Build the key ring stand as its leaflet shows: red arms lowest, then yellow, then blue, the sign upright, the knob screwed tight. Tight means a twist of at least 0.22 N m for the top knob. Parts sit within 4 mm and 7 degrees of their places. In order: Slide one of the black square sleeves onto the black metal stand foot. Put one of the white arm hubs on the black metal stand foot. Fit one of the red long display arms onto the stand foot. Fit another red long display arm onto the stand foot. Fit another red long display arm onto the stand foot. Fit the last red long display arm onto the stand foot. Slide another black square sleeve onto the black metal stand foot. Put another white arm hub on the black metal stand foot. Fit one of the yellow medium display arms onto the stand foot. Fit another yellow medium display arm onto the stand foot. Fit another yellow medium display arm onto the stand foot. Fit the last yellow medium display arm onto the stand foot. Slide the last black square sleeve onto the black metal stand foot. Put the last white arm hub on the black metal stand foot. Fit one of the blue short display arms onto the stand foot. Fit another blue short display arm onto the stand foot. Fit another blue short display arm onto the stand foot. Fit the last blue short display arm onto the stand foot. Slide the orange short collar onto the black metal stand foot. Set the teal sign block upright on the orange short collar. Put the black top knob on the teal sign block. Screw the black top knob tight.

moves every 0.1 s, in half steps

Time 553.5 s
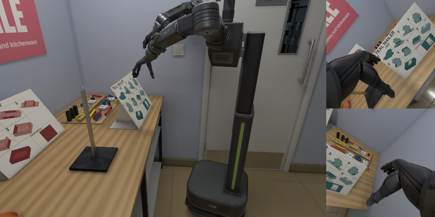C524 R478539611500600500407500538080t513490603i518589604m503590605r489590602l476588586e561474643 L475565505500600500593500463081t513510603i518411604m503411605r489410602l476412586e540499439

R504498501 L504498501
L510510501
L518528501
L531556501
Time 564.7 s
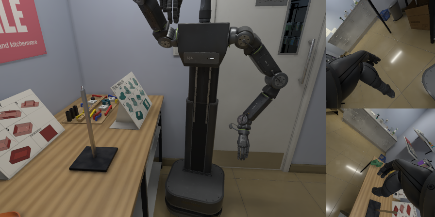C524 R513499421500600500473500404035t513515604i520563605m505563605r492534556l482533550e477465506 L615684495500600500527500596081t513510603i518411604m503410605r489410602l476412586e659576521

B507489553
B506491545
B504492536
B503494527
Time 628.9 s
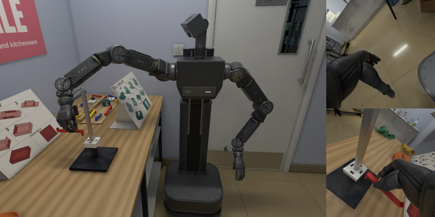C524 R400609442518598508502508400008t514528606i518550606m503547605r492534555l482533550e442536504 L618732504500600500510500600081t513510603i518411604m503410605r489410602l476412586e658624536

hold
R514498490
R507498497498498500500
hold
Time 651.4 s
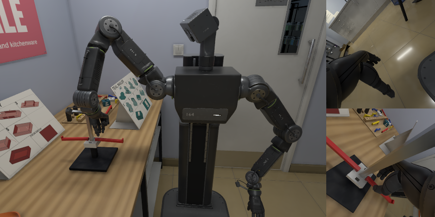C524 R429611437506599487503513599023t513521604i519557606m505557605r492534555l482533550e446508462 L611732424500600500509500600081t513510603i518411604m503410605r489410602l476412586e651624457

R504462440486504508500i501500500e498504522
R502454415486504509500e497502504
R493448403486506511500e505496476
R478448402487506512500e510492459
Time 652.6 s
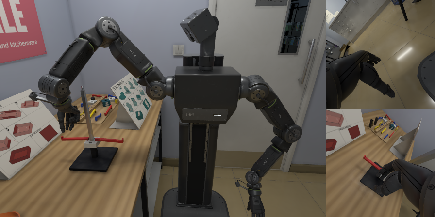C524 R402595419487597478507523597023t513521604i520557606m505557605r492534555l482533550e444509456 L611732424500600500509500600081t513510603i518411604m503410605r489410602l476412586e651624457

R392506593506502511500
R400510605508502512500
R410514615508502510500
R421518623510500510500
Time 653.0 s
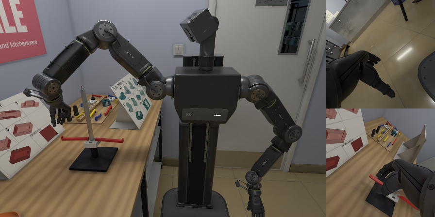C524 R386597435482597482507520598023t513521604i520557606m505557605r492534555l482533550e441511461 L611732424500600500509500600081t513510603i518411604m503410605r489410602l476412586e651624457

R434520630511500508500
R445522634511500506500
R462524639511500506500
R478526642513498505500
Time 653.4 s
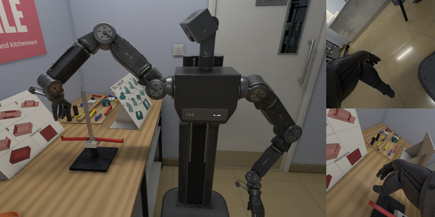C524 R377600456479597487506515599023t513521604i520557606m505557605r492534555l482533550e440513468 L611732424500600500509500600081t513510603i518411604m503410605r489410602l476412586e651624457

R501526641513498505500
R521526634514498503500
R538522618512500502500
R548518597510500502500
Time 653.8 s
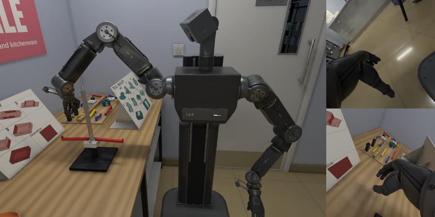C524 R380604477477597492505509600023t513521604i520557606m505557605r492534555l482533550e443512474 L611732424500600500509500600081t513510603i518411604m503410605r489410602l476412586e651624457

R550514575508500502500
R548510556508500500500e523480496
R536506536e514486491
Re508490489
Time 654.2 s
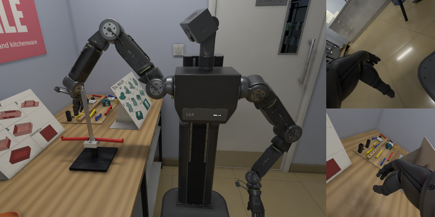C524 R387606486477597496504505600023t513521604i520557606m505557605r492534555l482533550e447509475 L611732424500600500509500600081t513510603i518411604m503410605r489410602l476412586e651624457

hold
hold
hold
hold
B498500500
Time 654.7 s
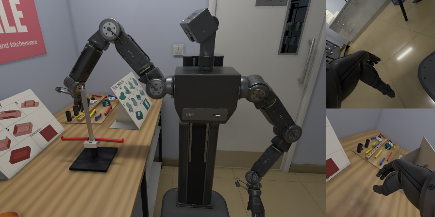C524 R388606486477597496504505600023t513521604i520557606m505557605r492534555l482533550e447508474 L611732424500600500509500600081t513510603i518411604m503410605r489410602l476412586e651624457

B492500500
B483500500
B474500500
B466500500
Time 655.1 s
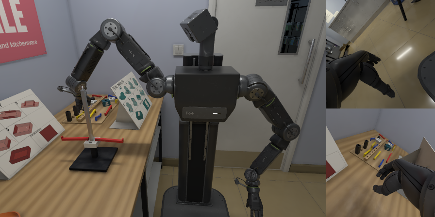C524 R388606492478597497505504600023t513521604i520557606m505557605r492534555l482533550e448508481 L612732431500600501509499600081t513510603i518411604m503410605r489410602l476412586e651624464

B458500500
B451500500
B446500499
B441499499
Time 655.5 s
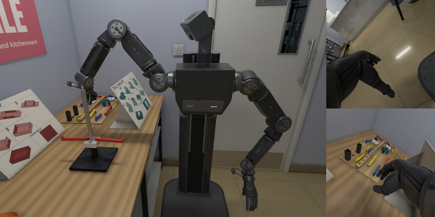C524 R390606514478597497505505600023t513521604i520557606m505557605r492534555l482533550e450508502 L614732452500600500509500600081t513510603i518411604m503410605r489410602l476412586e653624484

B436499500
B433500500
B432500500
B432500500
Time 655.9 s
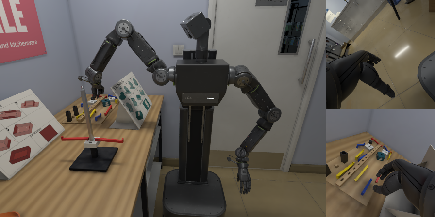C524 R393606543478597496505505600023t513521604i520557606m505557605r492534555l482533550e452508531 L616732481500600500509500600081t513510603i518411604m503410605r489410602l476412586e656624513

B432500499
B434500499
B438499500
B442499500
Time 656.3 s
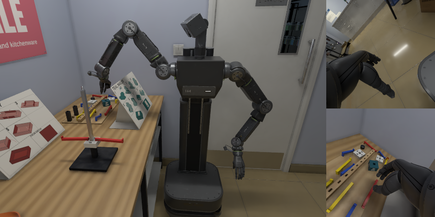C524 R396606572477597496505505600023t513521604i520557606m505557605r492534555l482533550e455508560 L619732510500600500509500600081t513510603i518411604m503410605r489410602l476412586e658624542

B447500500
B453500500
B460500500
B467500499
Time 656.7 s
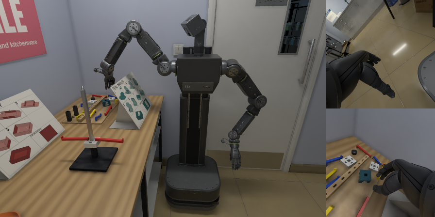C524 R398606594477597496505505600023t513521604i520557606m505557605r492534555l482533550e457508581 L621732531500600500509500600081t513510603i518411604m503410605r489410602l476412586e660624563

B476500499
B485500500
B493500500
hold
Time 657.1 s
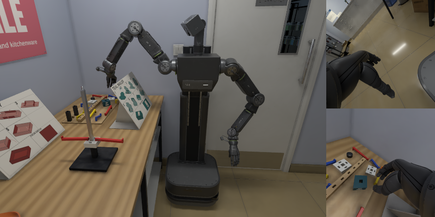C524 R398606601477597496505505600023t513521604i520557606m505557605r492534555l482533550e457508588 L622732538500600500510500600081t513510603i518411604m503410605r489410602l476412586e661624570

hold
hold
hold
hold
